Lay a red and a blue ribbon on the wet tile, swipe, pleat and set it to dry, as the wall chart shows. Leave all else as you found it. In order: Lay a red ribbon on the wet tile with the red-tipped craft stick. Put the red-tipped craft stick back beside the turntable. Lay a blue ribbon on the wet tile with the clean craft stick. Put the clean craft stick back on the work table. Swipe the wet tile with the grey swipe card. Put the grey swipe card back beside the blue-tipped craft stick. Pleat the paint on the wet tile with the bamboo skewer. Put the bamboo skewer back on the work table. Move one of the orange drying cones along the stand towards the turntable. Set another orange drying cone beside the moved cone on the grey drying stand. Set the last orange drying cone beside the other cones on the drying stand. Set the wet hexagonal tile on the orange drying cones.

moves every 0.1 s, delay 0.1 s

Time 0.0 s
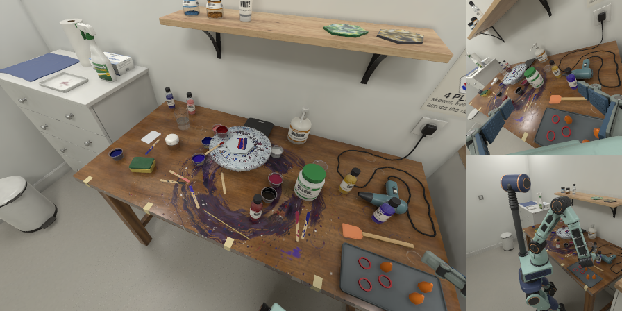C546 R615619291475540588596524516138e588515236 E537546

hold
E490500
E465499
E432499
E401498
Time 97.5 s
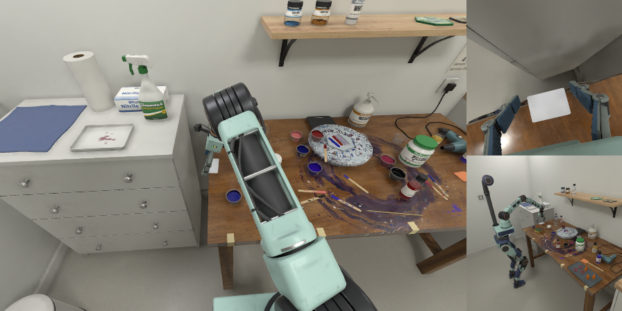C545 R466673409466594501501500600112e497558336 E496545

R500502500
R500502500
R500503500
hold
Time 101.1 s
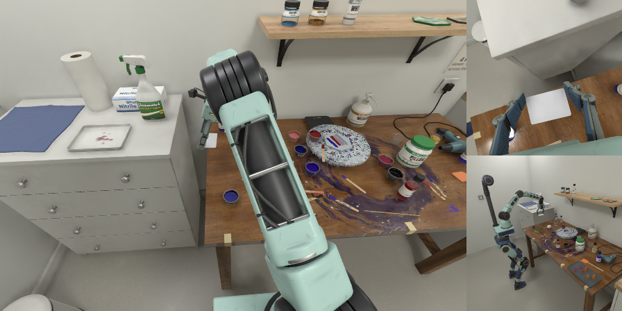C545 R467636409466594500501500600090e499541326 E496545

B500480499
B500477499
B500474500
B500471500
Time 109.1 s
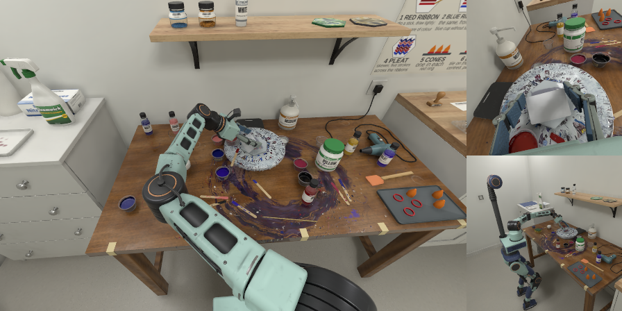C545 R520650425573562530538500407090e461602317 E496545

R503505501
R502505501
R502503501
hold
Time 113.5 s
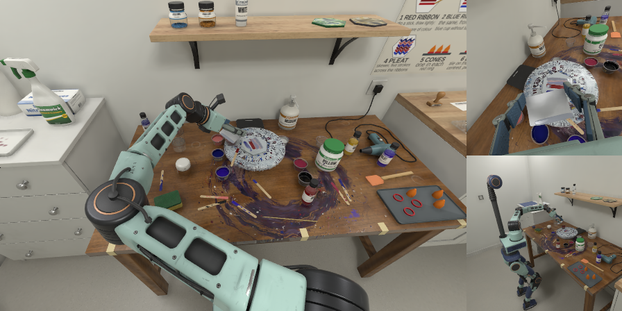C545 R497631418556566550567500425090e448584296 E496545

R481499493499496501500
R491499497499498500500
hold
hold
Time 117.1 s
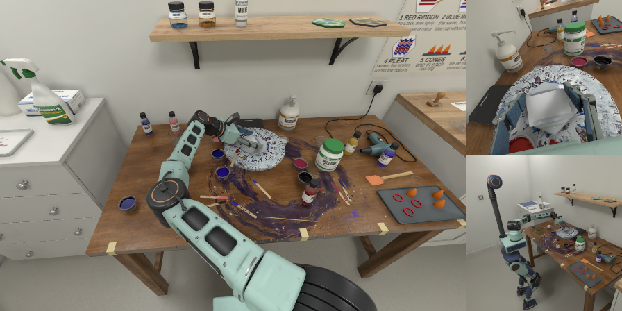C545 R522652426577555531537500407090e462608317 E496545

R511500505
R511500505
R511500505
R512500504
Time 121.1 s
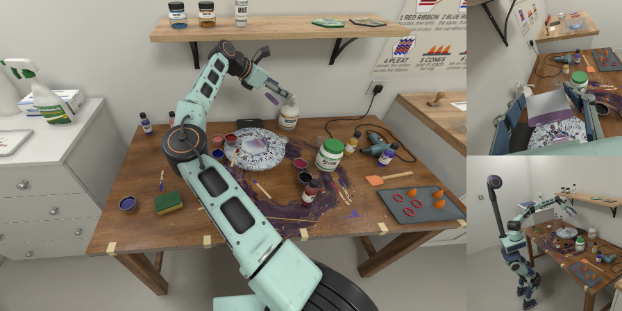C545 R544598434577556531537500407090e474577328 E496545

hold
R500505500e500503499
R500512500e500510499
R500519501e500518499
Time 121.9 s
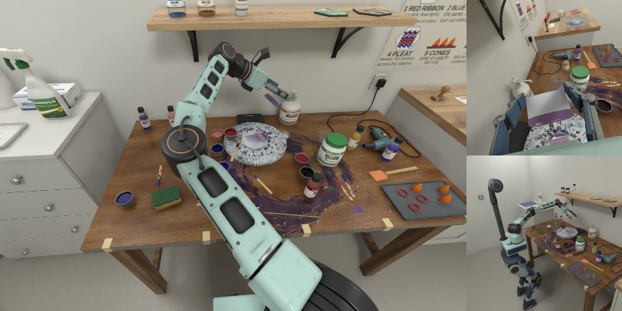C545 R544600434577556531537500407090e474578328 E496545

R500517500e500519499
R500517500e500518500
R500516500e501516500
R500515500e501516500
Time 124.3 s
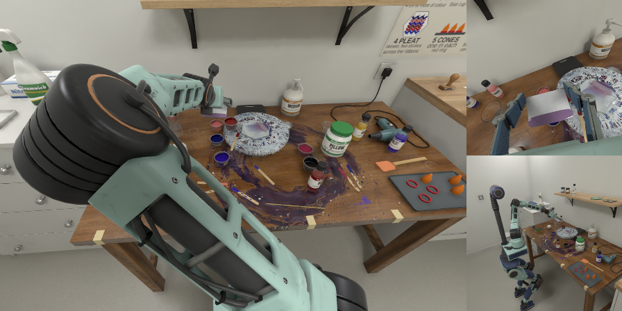C545 R478606421504562579600499496090e472528285 E496545

R447504489498474500500e555476523
R446504489498473500500e546487526
R444504488497471500500e535497527
R443504489497470500500e520505525
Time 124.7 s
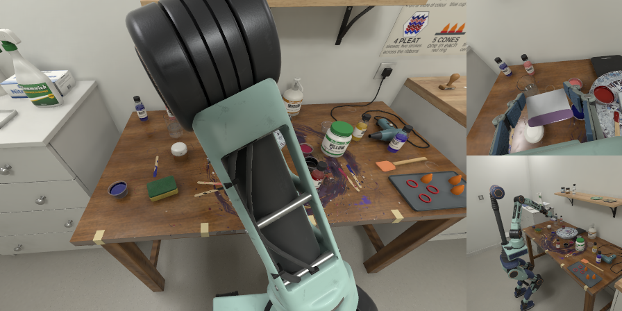C545 R453608415473564572593498536090e495517294 E496545

R441506488498470500500e505511525
R442507488498470499500e495516524
R443507488498470499500
R446511488497472499500
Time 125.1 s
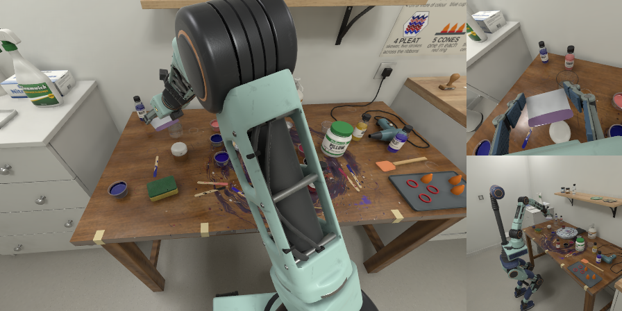C545 R427610409446566552568498573090e498521303 E496545

R449515488498473499500
R458523490499478499500
R470532494499484499500
R481542496499489500500
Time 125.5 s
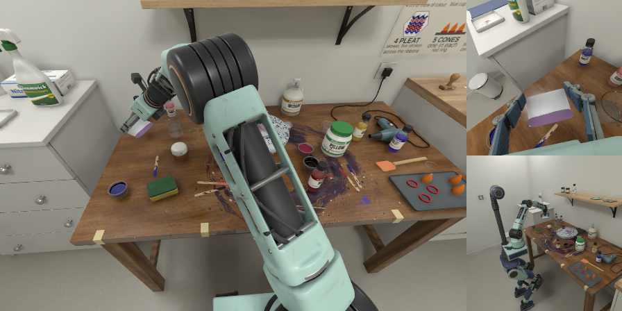C545 R405615403432569526535499594090e491532314 E496545

R491550499499494500500
R497548500
R500544501
R501534500
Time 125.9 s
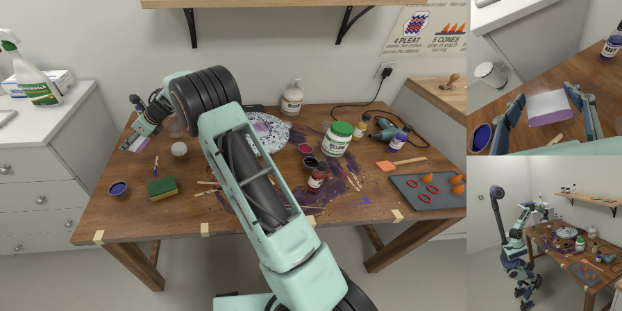C545 R399635402430570518524500597090e487545323 E496545

R502524500
R501515500
R501509500
R500504500
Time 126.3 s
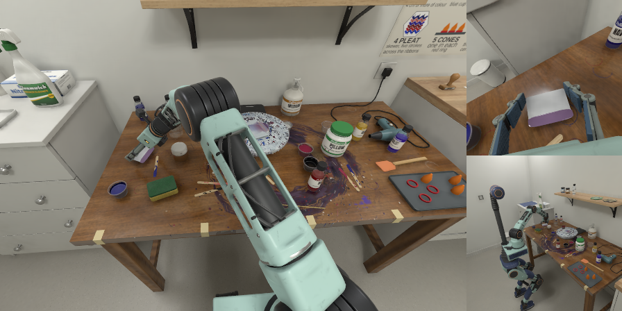C545 R399646402430569518525500597090e487551327 E496545

hold
hold
hold
R500501500
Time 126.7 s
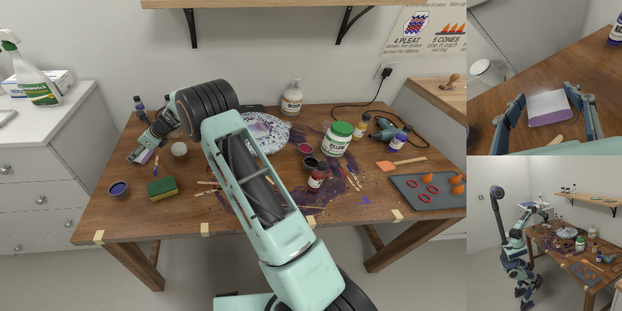C545 R399647402430569518525500597090e487551327 E496545

R500502500
R500503500
R500503500
R500503500
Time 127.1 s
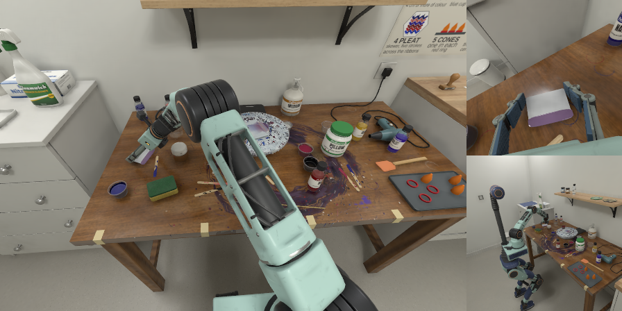C545 R399648402430569518525500597090e487552327 E496545

R500503500
R500503500
R500503500
R500503500
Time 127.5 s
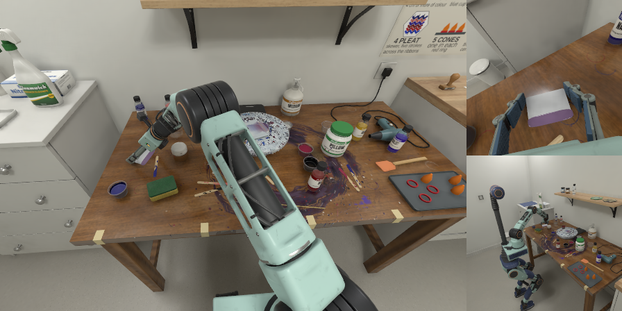C545 R399649402430569518525500597090e487552327 E496545

R500503500
R501503500
R501503500
R500500500
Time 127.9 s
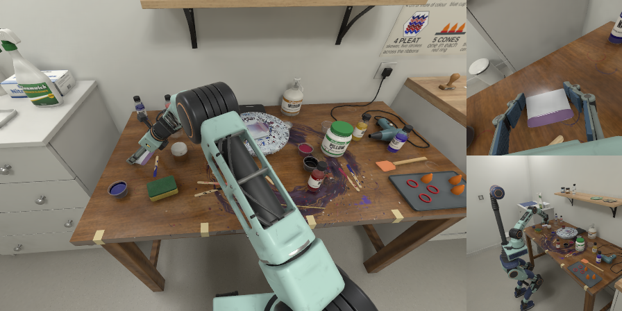C545 R399650402430569518525500597090e487553328 E496545

hold
hold
hold
hold
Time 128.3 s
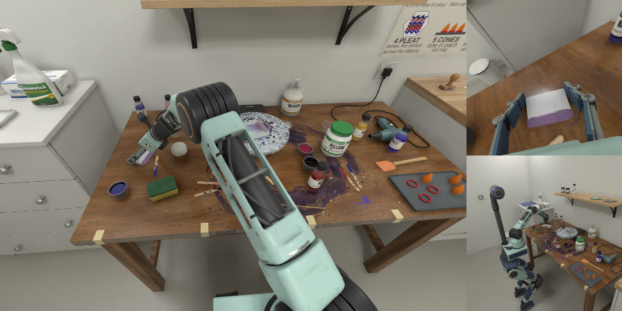C545 R399650402430569518525500597090e487553328 E496545

hold
hold
R500499500500499500511
hold
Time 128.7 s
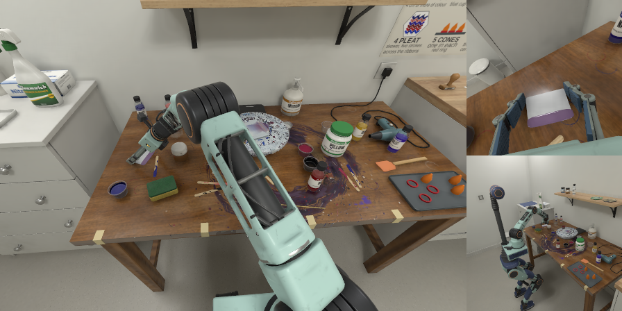C545 R399650402430569518525500597090e487553328 E496545

hold
hold
hold
hold
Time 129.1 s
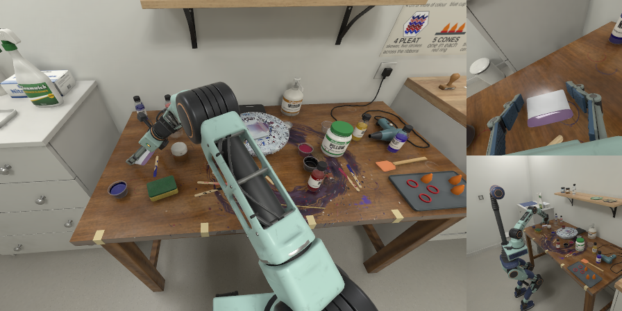C545 R399650402430569517524500597101e487553328 E496545

R500498500
R500496500
R502491500
R504486499
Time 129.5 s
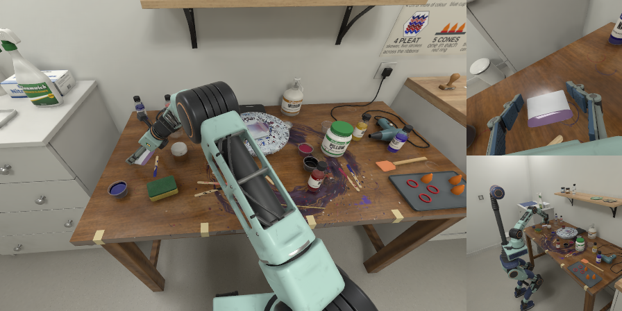C545 R399649402430569517524500597101e487552328 E496545

R506476498
R506469498500500500460
R506466498500500500460
R505468499500500500460
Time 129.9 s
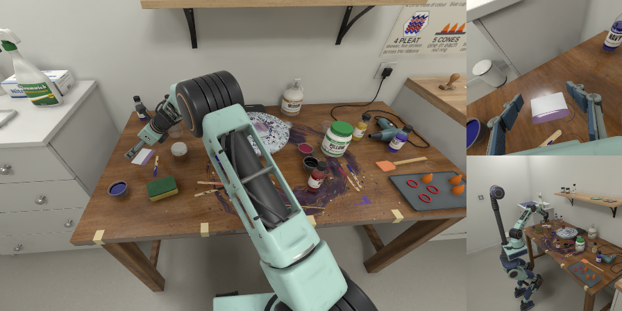C545 R401639402430569518524500597101e489546324 E496545

R502474499
R501483500
R500492500
R500497501500500500460
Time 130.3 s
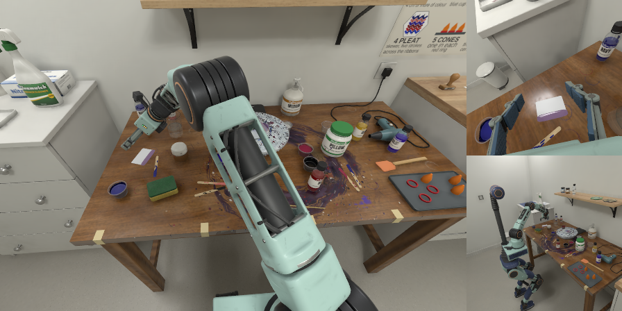C545 R403628401430569518524500597093e490540320 E496545

R500499500500500500460
R500500500500500500460
R499500500500500500461
hold
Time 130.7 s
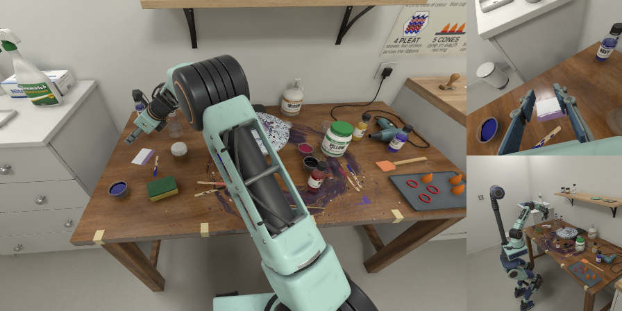C545 R403627401430569518524500597038e490539320 E496545

R500500500
hold
hold
B499500500
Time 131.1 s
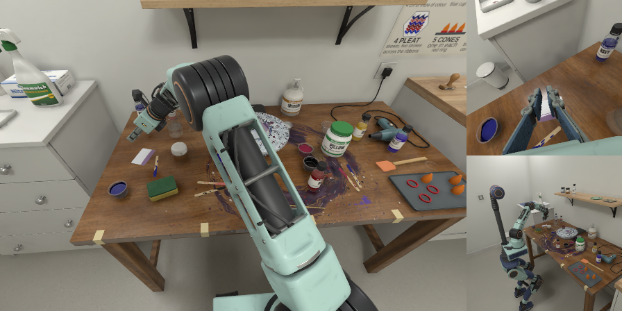C545 R403627401430569518524500597014e490540320 E496545

B493496500
B482489500
B470481501
B460475501
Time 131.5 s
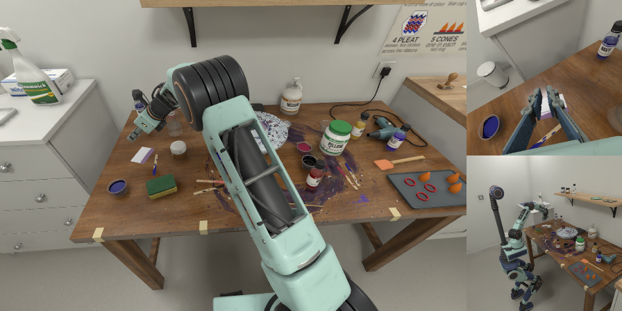C545 R403628401430570517524500597014e490540320 E496545

B454471501
B451469501
B452470501
B457473500
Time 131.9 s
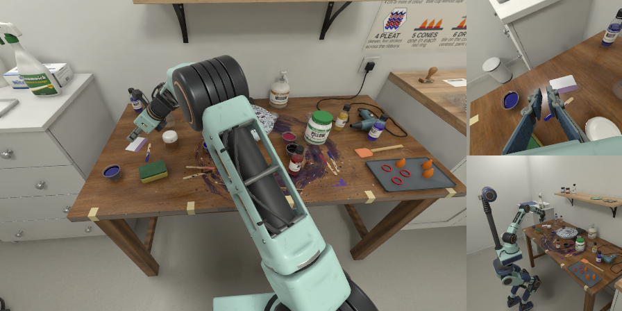C545 R403627401430569518524500597014e490540320 E496545

B465478500
B475484500
B487492500
hold
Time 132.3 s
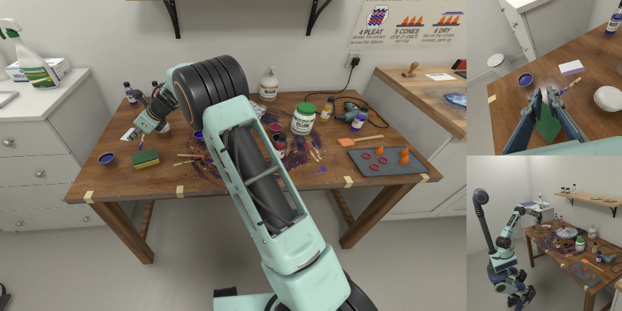C545 R403627401430569518524500597014e489540320 E496545

hold
hold
hold
hold
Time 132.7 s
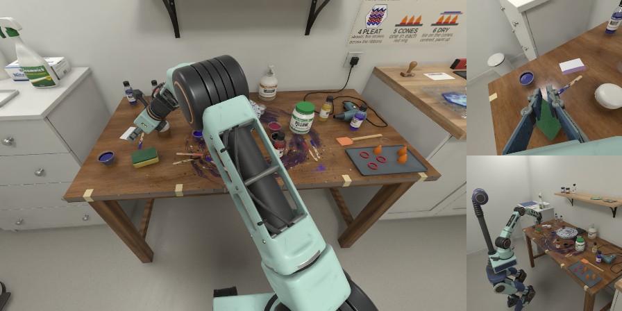C545 R403627401430569518524500597014e490540320 E496545

R501500500
R506499499
R513499498500500501500
R524498496500499502500
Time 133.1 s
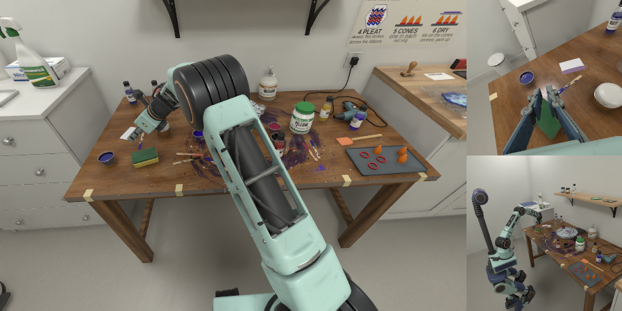C545 R404627401430569518524500597014e490539320 E496545

R535497495500499502500
R546495494500499503500
R553495492500498503500
R558495491500498503500
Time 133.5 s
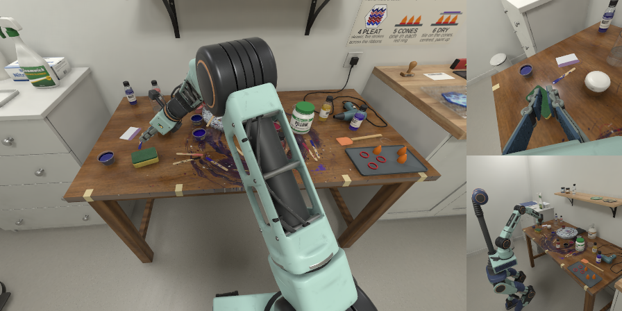C545 R418626399428567518524500597014e501532319 E496545

R559495491501498503500
R560495491501498503500
R558495490500497504500
R559495490499497504500
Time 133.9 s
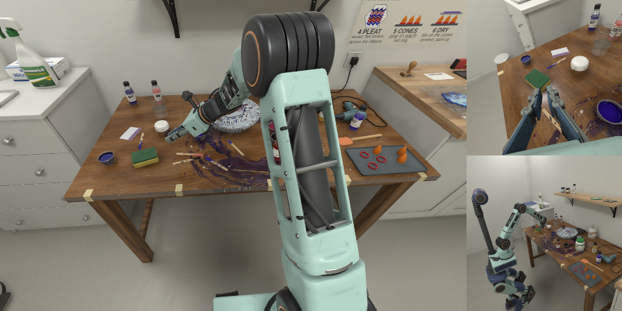C545 R444623395424562518522499598014e515525317 E496545

R560495491500498503500
R560495491500498503500
R559495490500498503500
R560495491500498503500
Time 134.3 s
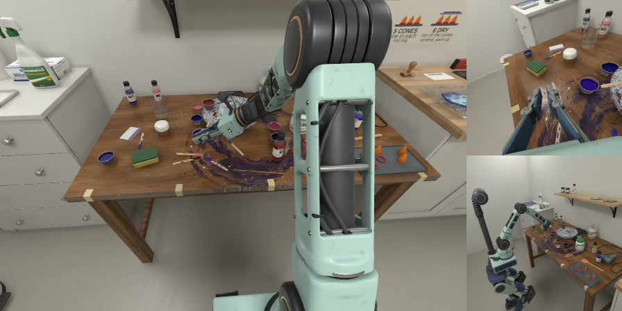C545 R470621391420558516519499598014e527521315 E496545

R560494491500497504500
R560495490499497504500
R561496491499498503500
R560495491500498503500
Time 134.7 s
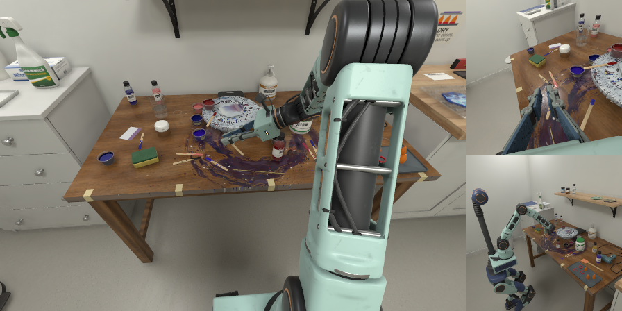C545 R496618387416553514517500599014e538522314 E496545

R560495490500498504500
R559495490500498504500
R559496491500498504500
R558497491500498504500
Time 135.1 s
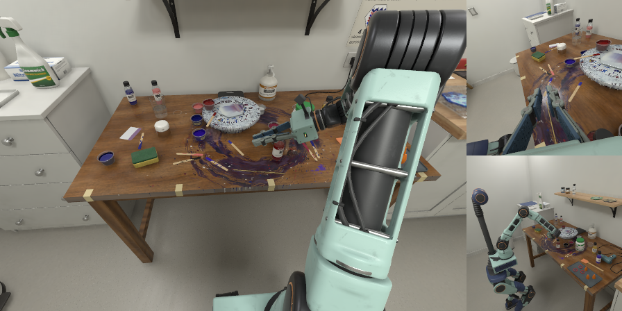C545 R522616383413548513515500599014e550525315 E496545

R555499491500498503500
R546508492500498503500
R536519494
R525531496500499502500
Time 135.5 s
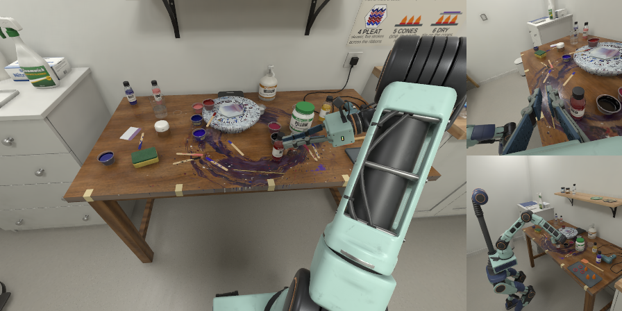C545 R546616379411544511512500599014e563533318 E496545

R515539498
R507542499e509526515
R502538500
R499528500
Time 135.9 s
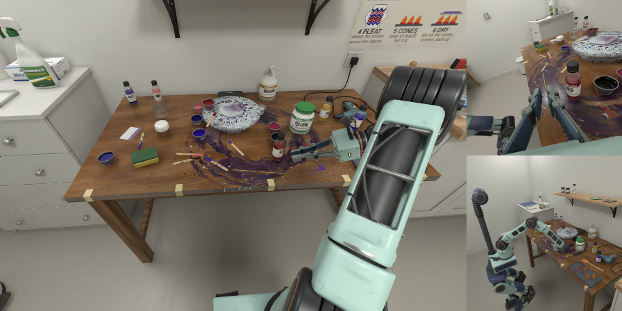C545 R554631378410542510511500599014e570545324 E496545

R499517500
R500508500
hold
hold
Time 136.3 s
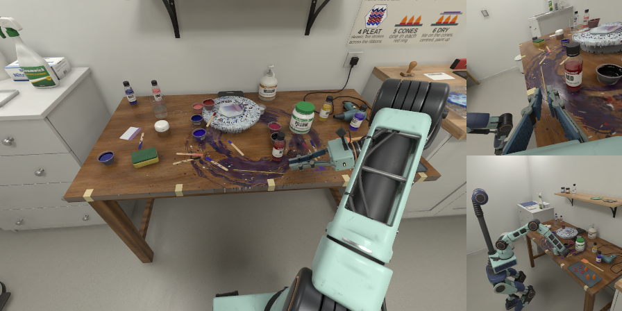C545 R554640378410542510511500599014e572550327 E496545

hold
hold
hold
R499500501
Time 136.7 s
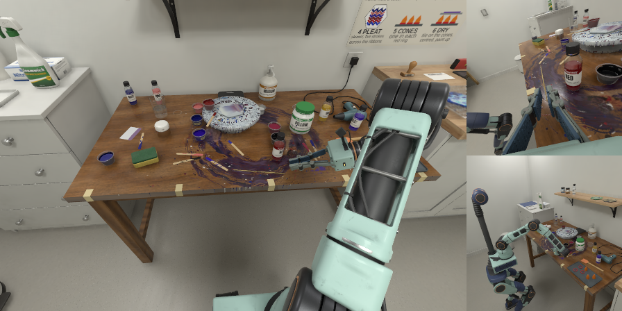C545 R554640378410542510511500599014e572550327 E496545

hold
hold
hold
R497501500
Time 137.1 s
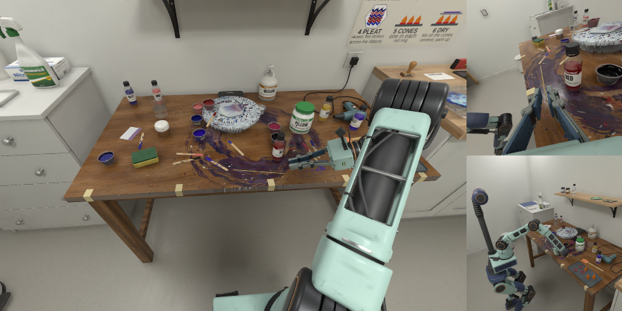C545 R554640378410542510511500599014e572550327 E496545

R492503500
R484504501
R479505501
R475506501500499500500
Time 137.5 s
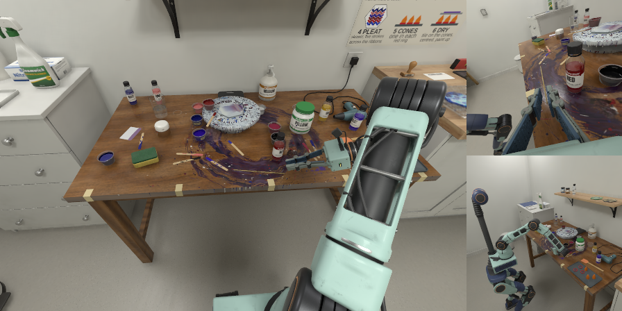C545 R550641378410542510511500599014e570549327 E496545

R473507501
R473508502
R475508501
R481508501
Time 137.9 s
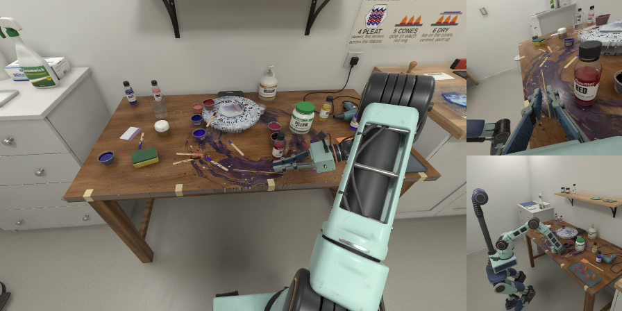C545 R538644379410542509510500599014e565548329 E496545

R486508501
R492507500500499500500
R497506500
hold
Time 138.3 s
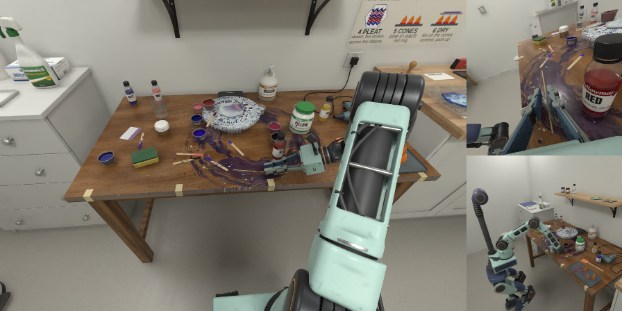C545 R532648379410542509510500600014e563548330 E496545

hold
hold
hold
R500502500
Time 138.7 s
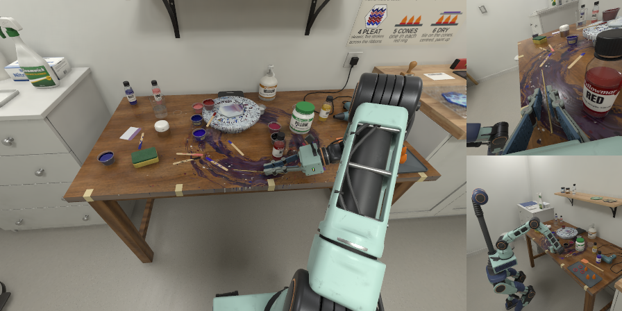C545 R532649379410542509509500600014e563549331 E496545

R500503500
R500503500
R501502500
R500502500
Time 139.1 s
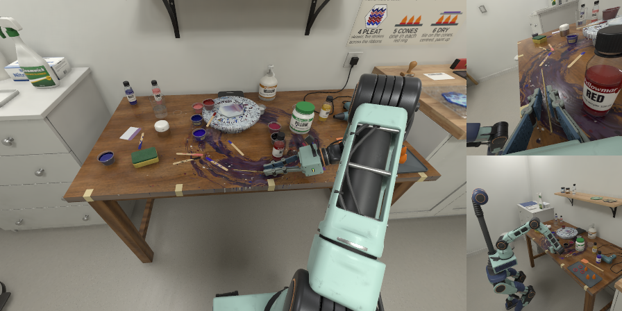C545 R532649379410542509509500600014e564550331 E496545

R500503500
R500503500
R500500500
hold
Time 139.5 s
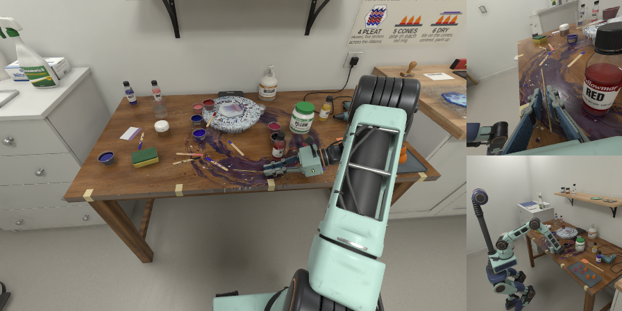C545 R532650379410542509509500600014e564550331 E496545

hold
hold
hold
hold
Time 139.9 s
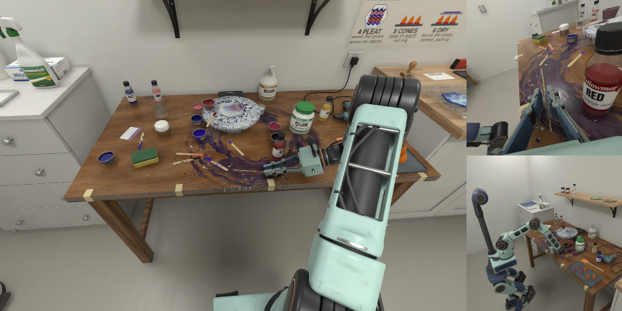C545 R532650379410542509510500600014e564550331 E496545

R500504500
R500506500500500500486
R500507500
hold
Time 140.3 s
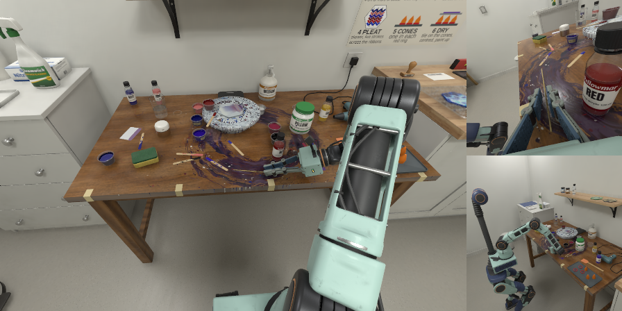C545 R532650380409541509509500600013e564551332 E496545

hold
hold
hold
hold
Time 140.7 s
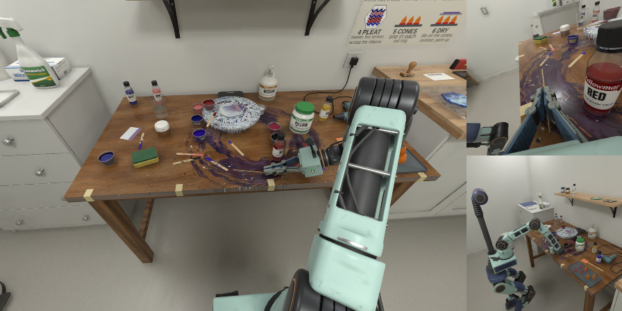C545 R531650379409541508509500600002e564551332 E496545

hold
R500505501
R500503501
R500498501
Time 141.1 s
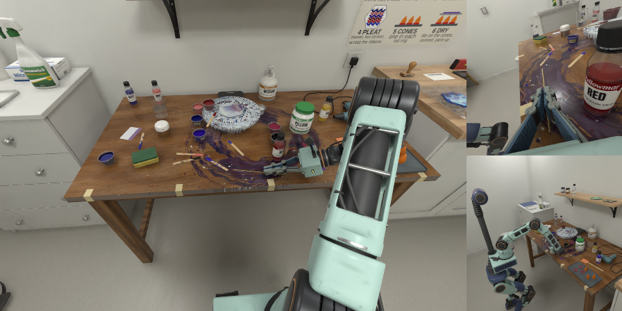C545 R531650379409541508509500600002e564551332 E496545

R500492501500501498500
R499484501500502498500
R497480500500503498500
R494479500499504498500
